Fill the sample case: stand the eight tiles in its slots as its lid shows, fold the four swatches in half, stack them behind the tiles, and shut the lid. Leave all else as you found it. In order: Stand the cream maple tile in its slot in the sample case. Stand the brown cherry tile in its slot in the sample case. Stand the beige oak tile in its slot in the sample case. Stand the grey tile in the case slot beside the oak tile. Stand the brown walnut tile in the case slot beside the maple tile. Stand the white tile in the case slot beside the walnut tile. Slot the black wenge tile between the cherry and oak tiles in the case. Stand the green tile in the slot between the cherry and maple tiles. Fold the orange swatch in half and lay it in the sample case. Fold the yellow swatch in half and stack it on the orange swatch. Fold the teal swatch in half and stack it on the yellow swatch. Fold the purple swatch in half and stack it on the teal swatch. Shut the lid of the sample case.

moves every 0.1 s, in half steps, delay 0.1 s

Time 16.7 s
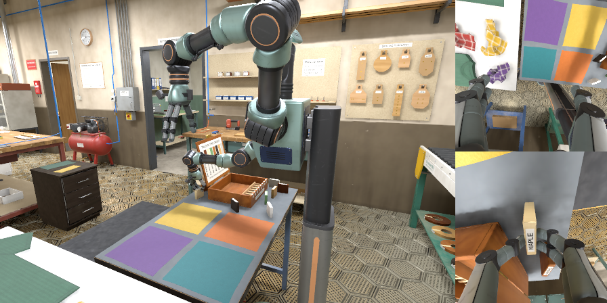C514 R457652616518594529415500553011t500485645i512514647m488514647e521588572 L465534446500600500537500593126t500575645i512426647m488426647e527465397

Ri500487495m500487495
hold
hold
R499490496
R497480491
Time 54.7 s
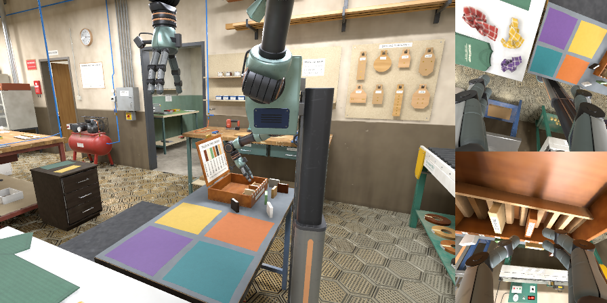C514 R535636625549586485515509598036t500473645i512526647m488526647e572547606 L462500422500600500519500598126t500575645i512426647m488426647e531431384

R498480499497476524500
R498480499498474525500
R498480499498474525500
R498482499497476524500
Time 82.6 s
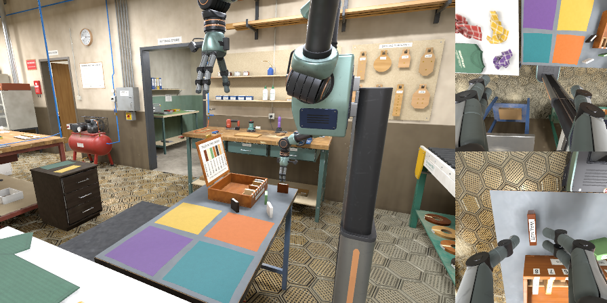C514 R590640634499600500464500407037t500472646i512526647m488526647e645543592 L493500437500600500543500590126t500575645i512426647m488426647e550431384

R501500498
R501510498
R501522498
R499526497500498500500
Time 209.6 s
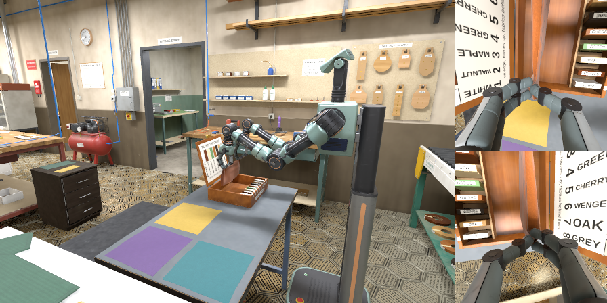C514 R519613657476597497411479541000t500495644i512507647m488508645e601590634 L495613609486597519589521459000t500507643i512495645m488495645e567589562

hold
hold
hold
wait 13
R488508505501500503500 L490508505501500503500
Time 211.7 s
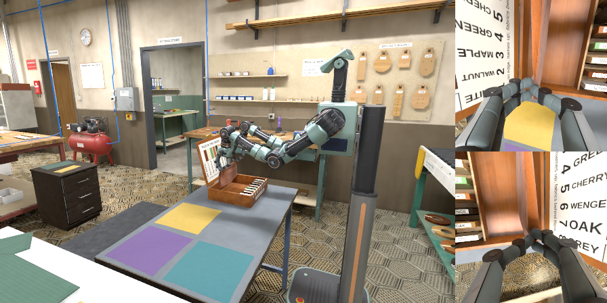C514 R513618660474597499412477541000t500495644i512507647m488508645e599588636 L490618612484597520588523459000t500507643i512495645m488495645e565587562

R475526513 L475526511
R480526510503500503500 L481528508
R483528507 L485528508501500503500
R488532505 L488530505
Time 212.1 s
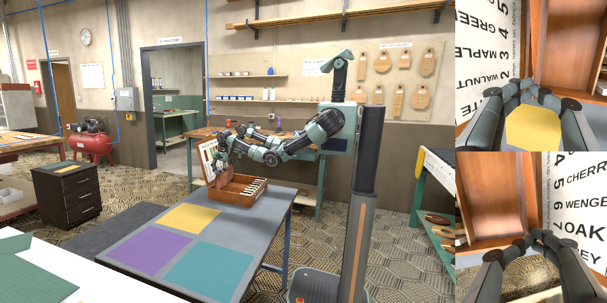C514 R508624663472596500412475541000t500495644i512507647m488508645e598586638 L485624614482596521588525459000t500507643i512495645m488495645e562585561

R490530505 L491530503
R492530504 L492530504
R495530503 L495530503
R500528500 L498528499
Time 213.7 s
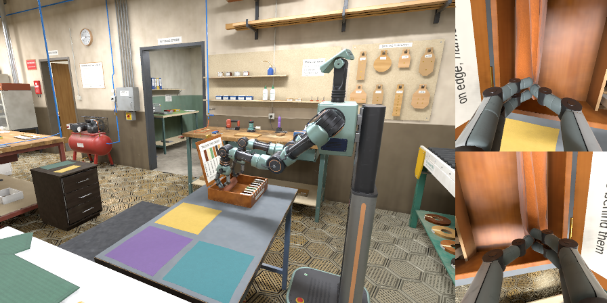C514 R516645659480598497411483542000t500495644i512507647m488508645e603592636 L493645610490598517589517458000t500507643i512495645m488495645e567591558

R508504496501500498500
R503498499
hold
hold
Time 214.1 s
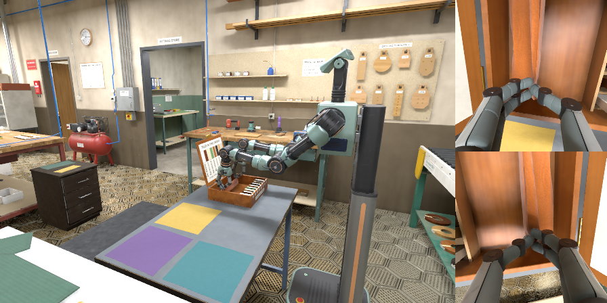C514 R516646658481598497411484542000t500495644i512507647m488508645e604593636 L493646610490598517589516458000t500507643i512495645m488495645e567592558

hold
R502496501
hold
hold
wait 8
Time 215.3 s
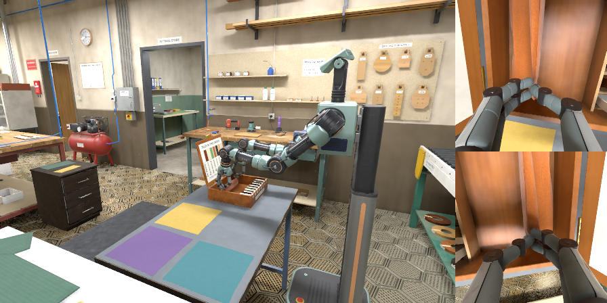C514 R516646658481598497411484542000t500495644i512507647m488508645e604593636 L493646610490598517589516458000t500507643i512495645m488495645e567592558

hold
hold
hold
hold
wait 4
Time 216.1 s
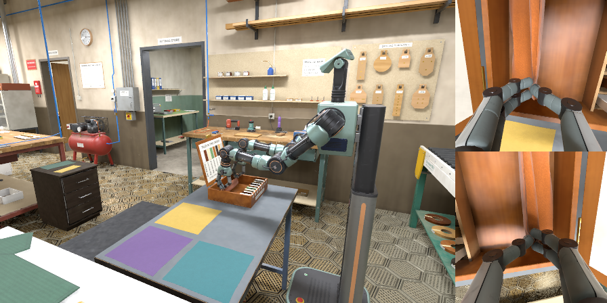C514 R516646658481598497411484542000t500495644i512507647m488508645e604593636 L493646610490598517589516458000t500507643i512495645m488495645e567592558

hold
hold
hold
hold
hold
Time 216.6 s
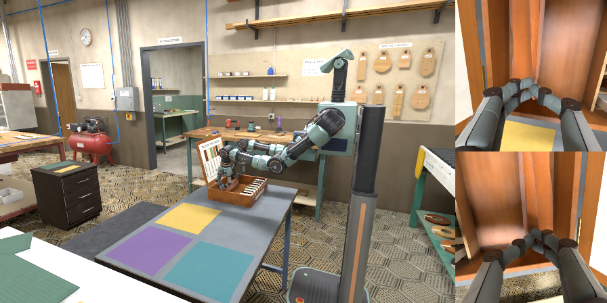C514 R516646658481598497411484542000t500495644i512507647m488508645e604593636 L493646610490598517589516458000t500507643i512495645m488495645e567592558

hold
R512506495499500497500 L513506494499500497500
R522514490497500495500 L522514490497500495500
R527520488495500494500 L527520488498500493500
R527520488496500492500 L527520488496500492500
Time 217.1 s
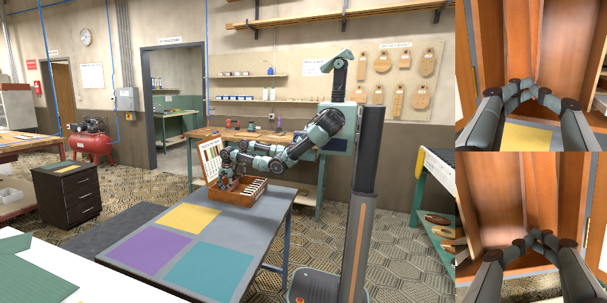C514 R519648657483598495410487542000t500495644i512507647m488508645e605594635 L497648608493598516590513458000t500507643i512495645m488495645e569594557

R526520490496500492500 L527522488496500492500
R525522487496500492500 L525522489496500492500
R525522489498500493500 L523522488
R523520488498500493500 L523520488497500495500
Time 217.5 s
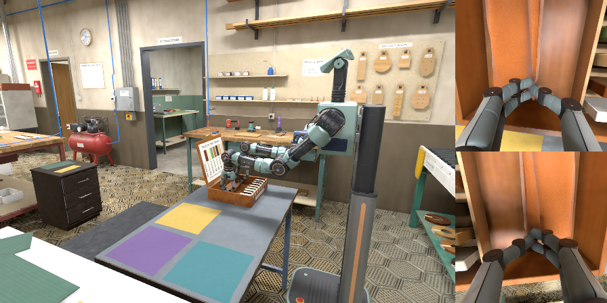C514 R524653655489599493410493542000t500495644i512507647m488508645e607596634 L501653606498599513590508458000t500507643i512495645m488495645e571596557

R520518490497500495500 L522518490497500495500
R520518490497500495500 L520518490496500492500
R519518493497500495500 L519518492
R517514493497500495500 L515514492497500495500
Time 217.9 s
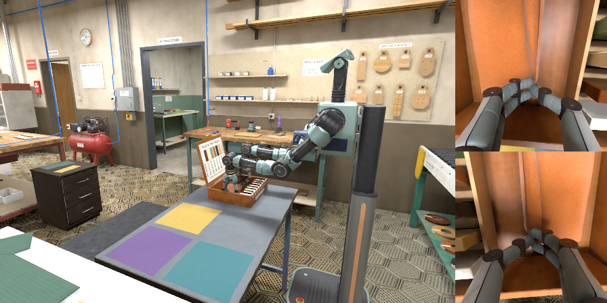C514 R528657653493599491410497542000t500495644i512507647m488508645e609597634 L505657604502599511591503458000t500507643i512495645m488495645e573597556

R510508495 L510508495
R505502497
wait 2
L503498499
Rt500507497i500491496m500497499 Lt500495498i500503499m500505498
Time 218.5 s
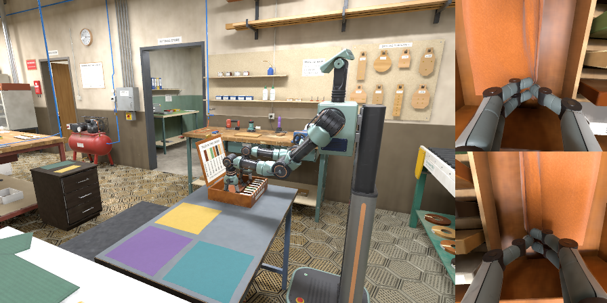C514 R529658652494599490410499543000t500495644i512507647m488508645e609598634 L507659604503599511591501458000t500507643i512495645m488495645e573597556

Rt500496499i500502498m500505500 Lt500505500i500494501m500495500
Rt500483502i500514500m500514502 Lt500515502i500484502m500484501
Rt500479502i500518500m500517502 Lt500519502i500481502m500481501
R503498499
hold
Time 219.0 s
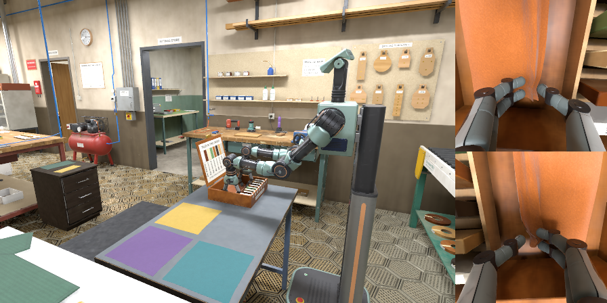C514 R529659652494599490410498543028t500477646i512521647m488522647e609598634 L507659604503599511591501458028t500524645i512478647m488479646e573597556

hold
hold
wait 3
R503494499 L503494499
R505492497 L505492497
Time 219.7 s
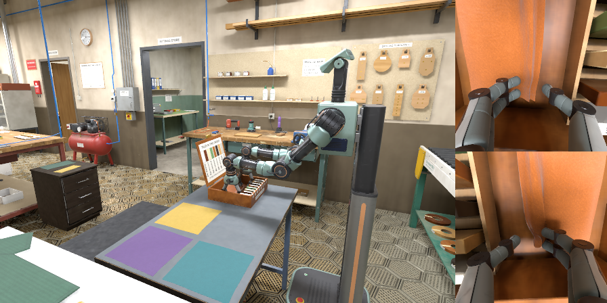C514 R529658652494599490410498543034t500474646i512525647m488525647e609598634 L507658604503599511591501458034t500526645i512475647m488475646e573597556

R508490496 L508490496
R509490497 L508490496
R508486496 L508488496
R505484497 L507484498
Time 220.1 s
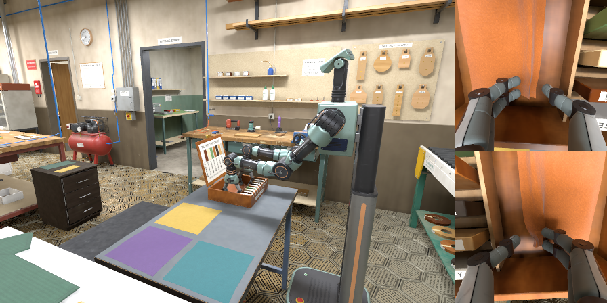C514 R531657652494599490410498543034t500474646i512525647m488525647e610599633 L508657603503599511591502458034t500526645i512475647m488475646e574598556

R503478499 L504478499
R503476499 L503474499
R501482498
R503490499 L503492499
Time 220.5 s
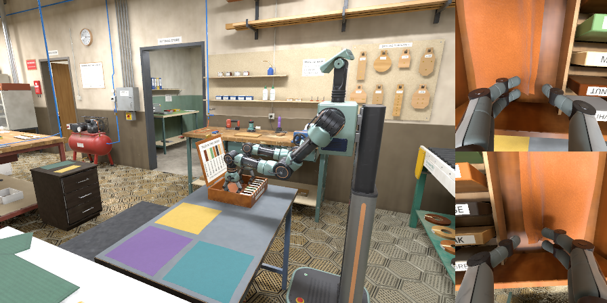C514 R531653652494599490410498543034t500474646i512525647m488525647e610599632 L508653603503599511591502458034t500526645i512475647m488475646e575598556

hold
hold
R499480502 L500478500
R497460501t500496500i500504500m500504500 L497460501t500504500i500496500m500496500
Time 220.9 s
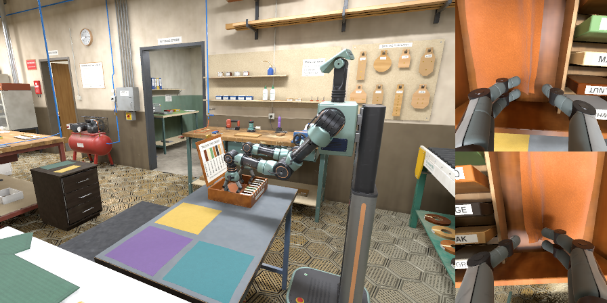C514 R531652652494599490410499543034t500474646i512525647m488525647e610599632 L508652603504599511591501458034t500526645i512475647m488475646e575598556

R493450502 L493448502
R495452503 L493450502
R492450504 L492450504m500498500
R492452504 L492452504
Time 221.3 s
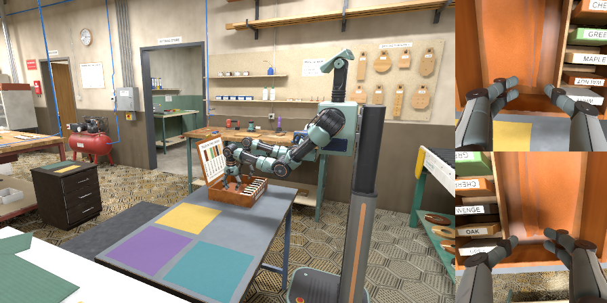C514 R529642653494599490410498543041t500470646i512529647m488529647e607596633 L506642604503599511591502458041t500530645i512471647m488472646e572596558

R492452504 L491452503
R492454504 L491454501
R496470501 L496472501
R500486500 L500486500
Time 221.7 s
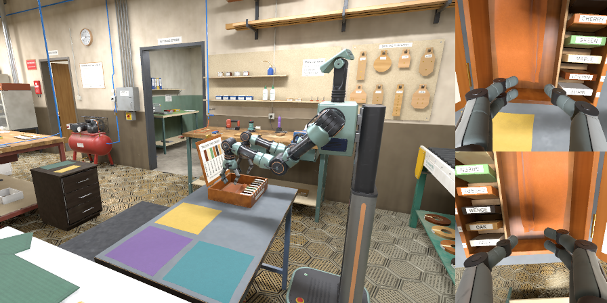C514 R527633654494599490410498543042t500470646i512529647m488529647e604593634 L504633605503599511591502458042t500530645i512471647m488471646e570593559

hold
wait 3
R503500499
hold
hold
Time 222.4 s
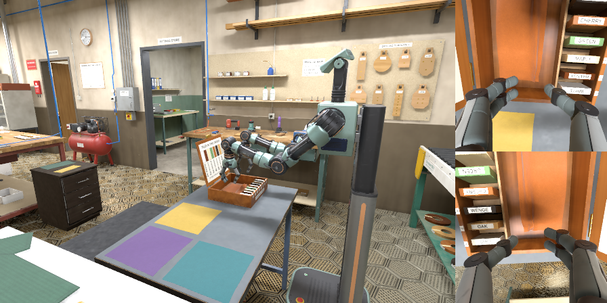C514 R527633653494599490410498543042t500470646i512529647m488529647e604594634 L504633605503599511591501458042t500530645i512471647m488471646e570593559

hold
B501502500
B502509500
B505519499
L498500493502500501500 B508529499
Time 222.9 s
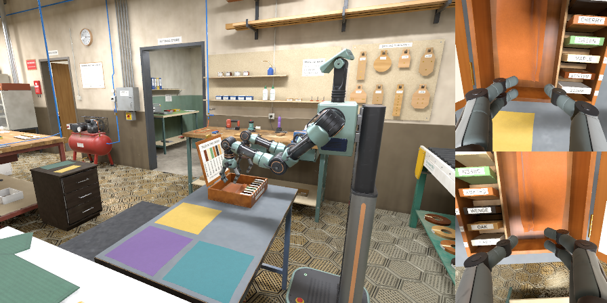C514 R526634653494599490410498543042t500470646i512529647m488529647e602594631 L503633604503599510591501458042t500530645i512471647m488471646e567593556

B511538499
B513547499
B515555499
R501498498 B516561499
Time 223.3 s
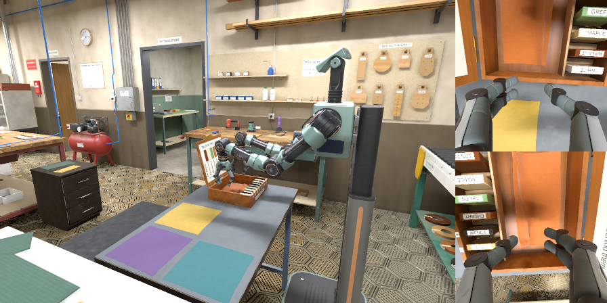C514 R515633639494599490410498543042t500470646i512529647m488529647e590593617 L492634590503599511591502458042t500530645i512471647m488471646e555593542

B517564498
B519567498
B520569498
B519568499
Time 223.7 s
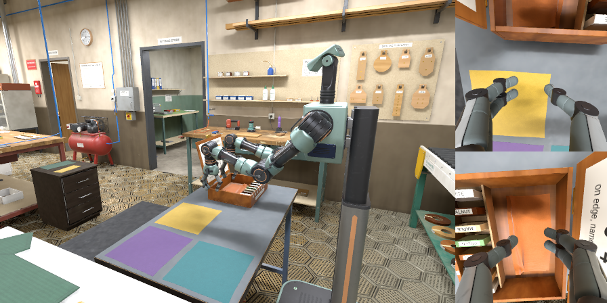C514 R497633618494599490410498543042t500470646i512529647m488529647e572593595 L474633569503599511590502457042t500530645i512471647m488471646e537593520

B518567499
B518566499
B517562498
L503498499 B515554498
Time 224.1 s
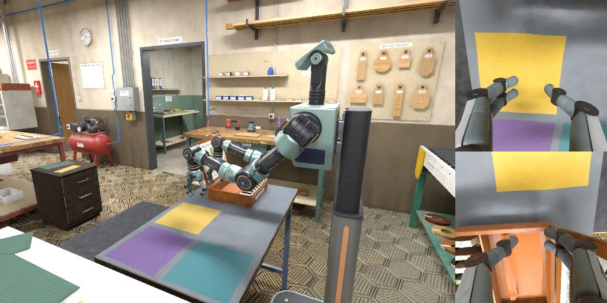C514 R479633597494599491410498544042t500470646i512529647m488529647e554593574 L456633548503599511590502457042t500530645i512471647m488471646e519593500

B513547499
B510539499
R507498504499500502500 B508529499
B506521499
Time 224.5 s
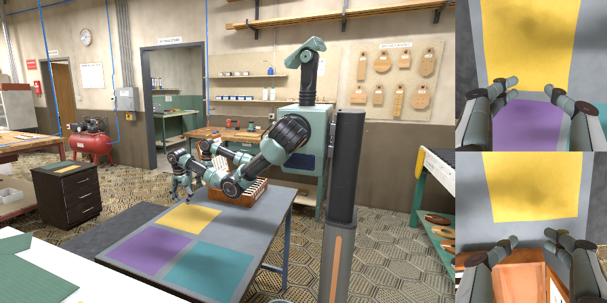C514 R467634582494599491410499544042t500470646i512529647m488529647e543594561 L443634534503599511590502456042t500530645i512471647m488471646e507593487

R504498501 B503510500
hold
hold
hold
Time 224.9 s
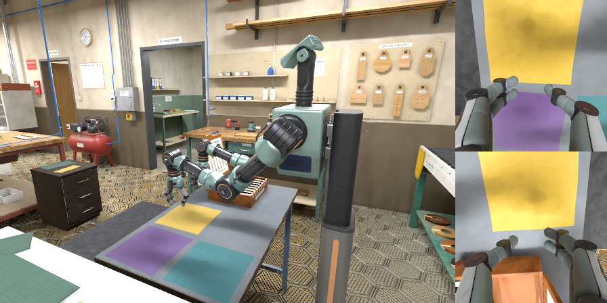C514 R464634580493599491410498544042t500470646i512529647m488529647e541594559 L440634531503599511590502456042t500530645i512471647m488471646e506593485

hold
hold
hold
hold
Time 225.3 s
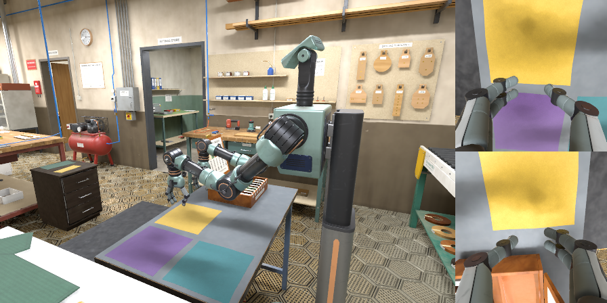C514 R464634580493599491410498544042t500470646i512529647m488529647e541594559 L441633531503599511590502456042t500530645i512471647m488471646e506593485

hold
R501522498 L501520498
R497544495 L499546496
R494558494503500499500 L497560495497500501500
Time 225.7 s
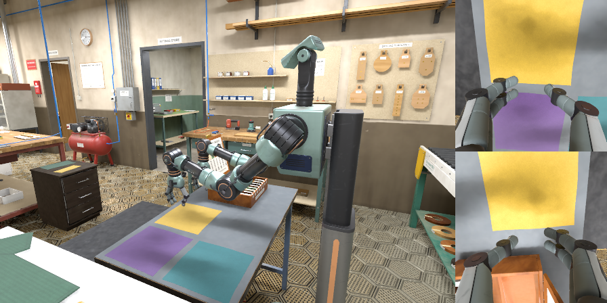C514 R464637580493599490410498544042t500470646i512529647m488529647e542594559 L440636531503599511590502456042t500530645i512471647m488471646e506594484

R491556495 L497556497
R493554496502498501500 L497554495
R497552497502498501500 L497554495499498502500
R497548497 L499550496
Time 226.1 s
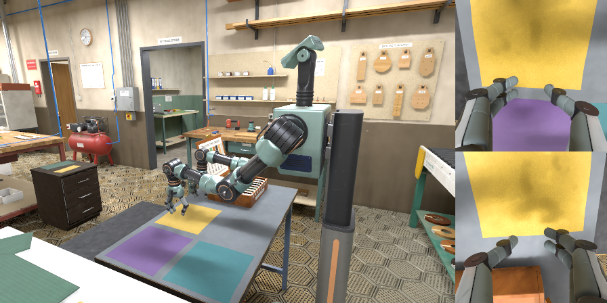C514 R462649579494599492410498543042t500470646i512529647m488529647e542594559 L439649530503599510590502456042t500530645i512471647m488471646e506595482

R499542497503500499500 L501542496497498501500
R499534497 L501534496
R501528496502500501500 L501526498
R501522498502500501500 L500520500499500502500
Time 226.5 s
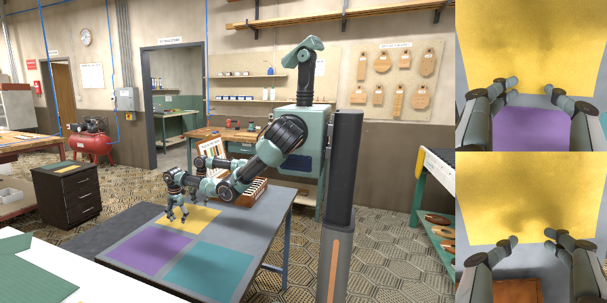C514 R461657578495600493410499543042t500470646i512529647m488529647e541593559 L439657530502600508590502457042t500530645i512471647m488471646e505595482

R503516499 L502516501
R503510499502498501500 L502512501499500502500
R503508499 L503508499
R503510499 L503508499
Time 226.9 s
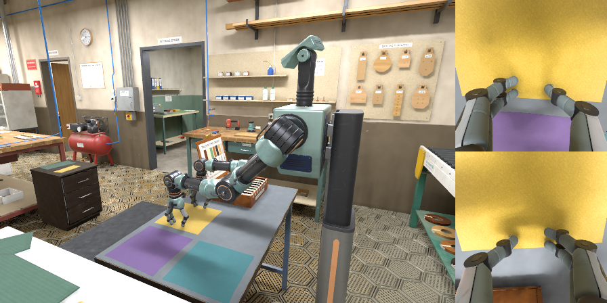C514 R461661578495600494409498542042t500470646i512529647m488529647e541593560 L439661530502600508590502457042t500530645i512471647m488471646e505594482

R503510499 L503510499
hold
hold
hold
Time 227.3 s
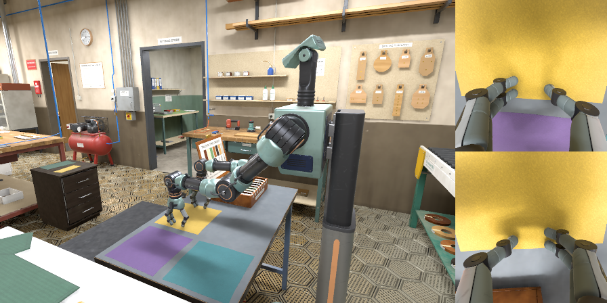C514 R461661578495600494409498542042t500470645i512529647m488529647e540592560 L439661530501600508590502457042t500530645i512471647m488471646e504594482

R503510499t500508500i500491500m500492500 L503510499t500493501i500509500m500508501
Rt500512500i500488500m500488500 Lt500489501i500513500m500511501
Rt500509500i500488500m500488500 Li500513499m500512500
Rt500499500m500487500 Lt500494499i500504499m500505499
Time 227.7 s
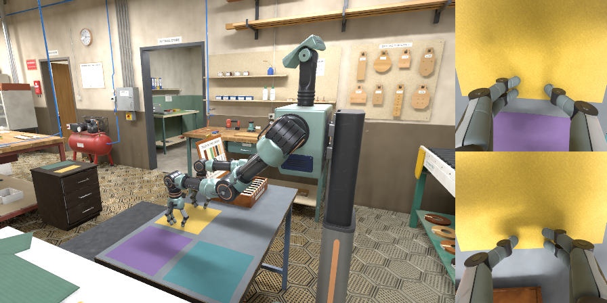C514 R462661578495600494409498542033t500472646i512521647m488524647e540592560 L439661530501600508590502457035t500528647i512480647m488474648e504594482

Rt500497499i500494499m500494499 Lt500483495i500510497m500512496
Ri500496500m500493499 Lt500475490i500515494m500516494
R503512499t500512497i500494498m500494497 Lt500472489i500517493m500518493
Rt500522494i500489495m500488495 Li500512495
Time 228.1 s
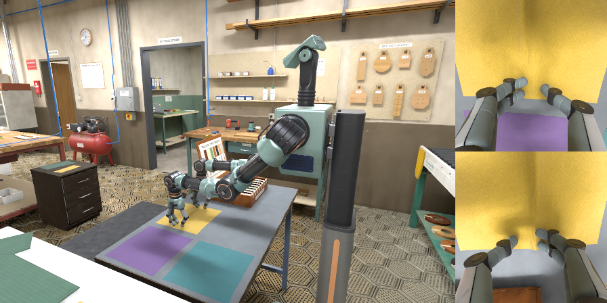C514 R461661579495600494409498542029t500469645i512514646m488517647e540592560 L439662530502600508590502457003t500511641i512493643m488489643e504594482

Rt500530490i500485493m500483493 Lt500491497i500508498m500509498
Rm500487495
Rt500515495i500492497m500491497 Lt500491497i500509497m500509498
Ri500491497m500493498 Lt500490496i500510496m500509497
